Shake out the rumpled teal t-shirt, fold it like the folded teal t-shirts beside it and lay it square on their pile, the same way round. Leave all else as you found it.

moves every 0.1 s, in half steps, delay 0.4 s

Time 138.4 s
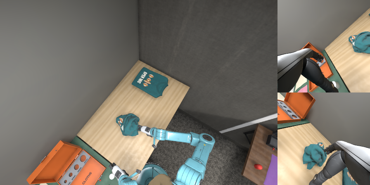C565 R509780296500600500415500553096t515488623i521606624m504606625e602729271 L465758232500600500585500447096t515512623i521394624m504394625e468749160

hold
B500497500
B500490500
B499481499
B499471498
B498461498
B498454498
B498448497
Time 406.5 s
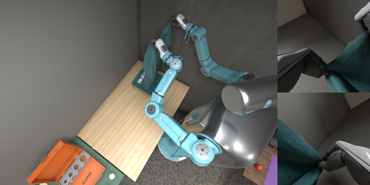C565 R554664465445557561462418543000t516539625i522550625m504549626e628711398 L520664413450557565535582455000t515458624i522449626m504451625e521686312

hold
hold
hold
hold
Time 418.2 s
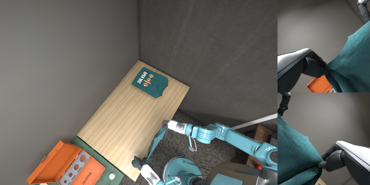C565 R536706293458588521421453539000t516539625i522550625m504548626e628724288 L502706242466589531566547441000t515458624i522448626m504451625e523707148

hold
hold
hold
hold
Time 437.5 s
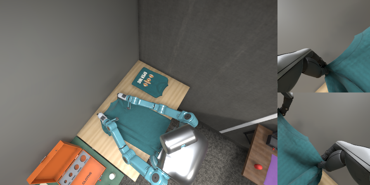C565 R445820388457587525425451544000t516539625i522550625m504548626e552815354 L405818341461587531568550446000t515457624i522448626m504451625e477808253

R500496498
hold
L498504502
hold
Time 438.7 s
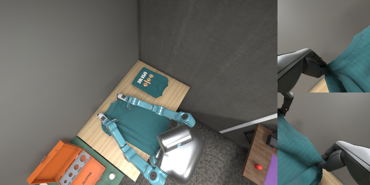C565 R442828391457587525424451543000t516539625i522550625m504548626e549821355 L402827343462587531567549445000t515457624i522448626m504451625e475815256

R477526515500496498500 L479530515
R486516509 L488518509500502500500
L496508504
hold
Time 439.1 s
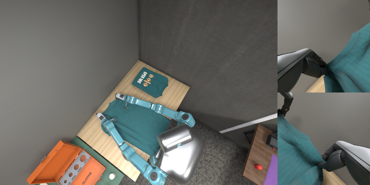C565 R438833394458588523423452542000t516539625i522550625m504548626e547817357 L398833346464588531566548442000t515457624i522448626m504451625e474811258

hold
hold
hold
hold
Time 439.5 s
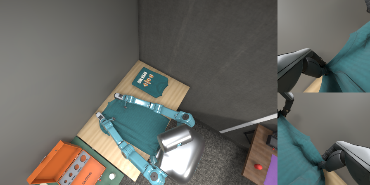C565 R435836395459588523422453541000t516539625i522550625m504548626e544814357 L396836348465588531566547441000t515457624i522448626m504451625e473806261

L500500498
hold
hold
hold
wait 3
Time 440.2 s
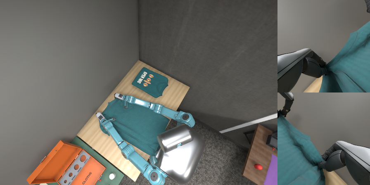C565 R435836395459588523422453541000t516539625i522550625m504548626e544814357 L396836348465588531566547441000t515457624i522448626m504451625e473806261

hold
Rt505540478i496476486m502487491 Lt506464479i496527486m501511493
Rt502521490i498493495m501500496 Lt503483491i498510494m500499497
Rt500494498i499515501m501514500 Lt501510499i499489499m500483500
Rt499482500i499520501m501525501 Lt501522501i499480501m501478501
Rt499478501i500521499m501522500 Lt502526501i499479499m501480501
Rt499484501i500513499m500513499 Lt500517501i500486500m500489501
Rt500494500i500504499m500503499 Lt500505500i500496499m500497500
Rt500499500m500499500
hold
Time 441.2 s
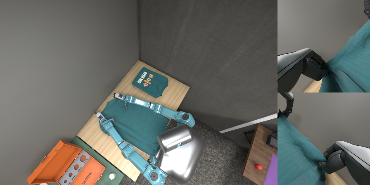C565 R435836395459588523422453541012t516535623i521562626m504562626e544814357 L396836348465588531566547441011t515464623i521439626m504437625e473806261

Li500501500
hold
hold
R496472502500500502500 L500474500502500500500
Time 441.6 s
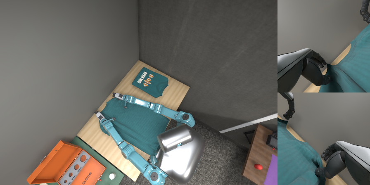C565 R435836395459588523422453541037t515521624i521573625m504573625e544814357 L396836348465588531566547441038t515479624i521427625m504427625e473806261

R492444506502500504500 L498446502502500502500
R492430506502500504500 L498430502502500504500
R496434504 L500434498502500502500
R512444497496502494500 L509444480496500496500
R529452487493502488500 L520452463491498488500
R539456484491502484500e511482527 L526458455487498483500
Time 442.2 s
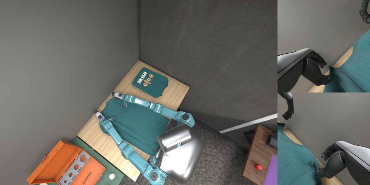C565 R434828396457587523423451541037t515521624i521573625m505573625e542811358 L396828348464587532565549442037t515479624i521427625m504427625e472805261

R541458484489502481500e511474531 L526460455485498483500e479492477
R541460482489502481500e503474522 L526458455485498483500e473482475
R539458480489502481500e501470520 L526458455487498483500e471474473
R539458482489502481500e503462524 L526458455487498483500e471468475
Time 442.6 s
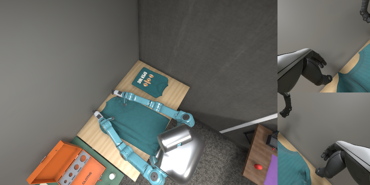C565 R437818395461589521421455543037t515521624i521573625m505573625e542809360 L398818344466589530567545441037t515479624i521427625m504427625e471805258

R541460484489502479500e499462520 L526462453485496483500
R545470482489502481500 L528468453485496483500
R547476476491502482500 L532476453487498483500e481480475
R549480476491502482500 L534482452487498483500e479482471
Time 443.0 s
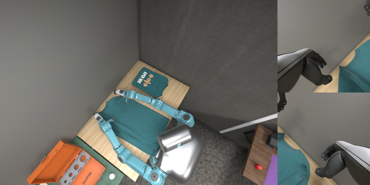C565 R446809391473595515417469547037t515521624i521573625m505573625e544804365 L404809334477595520572530438037t515479624i521427625m504427625e466802253

R549482474489502481500 L532482449487496483500e487486479
R549484476489504483500 L534482452487496483500e493490488
R549482476489504483500 L534482454487496483500e493490488
R549482476489502481500 L534484452487496483500
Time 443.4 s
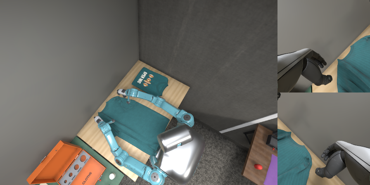C565 R456802386487599508415484550037t515521624i521573625m505573625e544798368 L411803324488599510576515437037t515479624i521427625m504427625e462798248

R545484478491502482500 L530484455489498485500
R529490485 L519488473492498492500
R510496494496500496500 L506496490
L500500500498500498500
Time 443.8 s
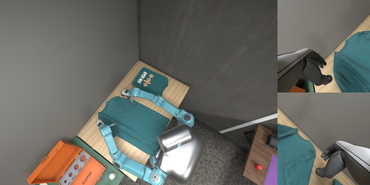C565 R467799381499600500415499552037t515521624i521573625m505573625e545796370 L419799313500600501579500439037t515479624i521427625m504427625e459795245

hold
L500500500
L498506502500502500500
L488528505502510502500
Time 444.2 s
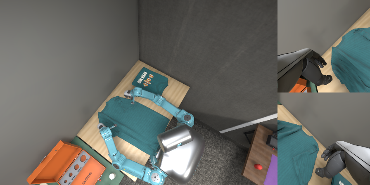C565 R474796378507600496416508553037t515521624i521573625m505573625e545795370 L423796306506600495580492440037t515479624i521427625m504427625e458794243

L475550511504516502500
L467562513504520502500
L467564513504522504500
L469564513504522504500
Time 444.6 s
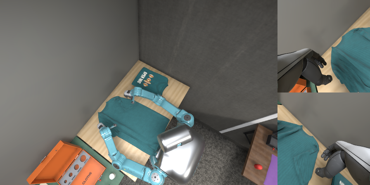C565 R474796378507600495416509553037t515521624i521573625m505573625e544795370 L423797306507600495579491440037t515479624i521427625m504427625e458794243

L469562513504522504500
L467562513504520504500
L467562513504520504500
L469562515504522502500
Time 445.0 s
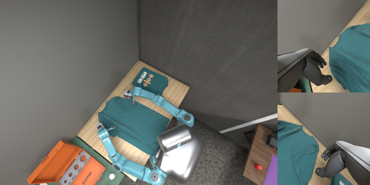C565 R474796378507600495416509553037t515521624i521573625m505573625e544795370 L417809309504600496570494429037t515479624i521427625m504427625e459800240

L471560515504520502500
L480550509504512502500
L488538505
L492530504
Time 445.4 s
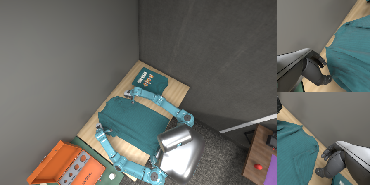C565 R474796378507600495416509553037t515521624i521573625m505573625e544795370 L409824312501600498557498418037t515479624i521427625m504427625e461804240

L494530504
L494530504
L494528504
L496518504
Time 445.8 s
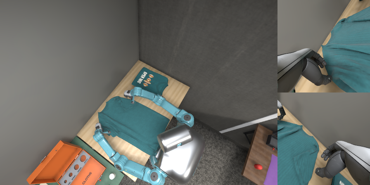C565 R474796378507600495416509553037t515521624i521573625m505573625e544795370 L406833314500600500550500413037t515479624i521427625m504427625e461805241

hold
hold
hold
Lt500499500m500501500
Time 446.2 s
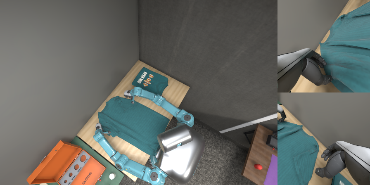C565 R474796378507600495416509553037t515521624i521573625m505573625e544795370 L404840315500600500550500414037t515479624i521428625m504427625e462806242

Lt500495500i500504500m500505500
hold
Lt500495500i500504500m500505500
Lt500496500i500504500m500505500
Lt500496500i500504500m500505500
Lt500496500i500504500m500505500
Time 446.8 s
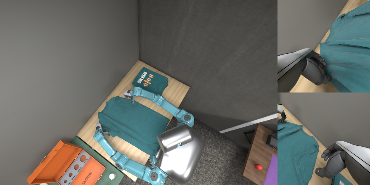C565 R474796378507600495416509553037t515521624i521573625m505573625e544795370 L404840315500600500550500414032t515477624i521430625m504430625e462806242

Lt499496500i500504500m500505500
Lt499496500i500504500m500505500
Lt500496500i500504500m500505500
Lt500495500i500504500m500505500
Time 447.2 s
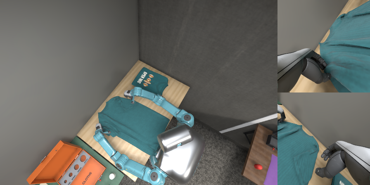C565 R474796378507600495416509553037t515521624i521573625m505573625e544795370 L404840315500600500550500414022t516472624i521434625m504436625e462806242

Lt500495500i500504500m500506500
Lt500495500i500504500m500506500
Lt500495500i500505500m500506500
Lt500495499i500505500m500506499
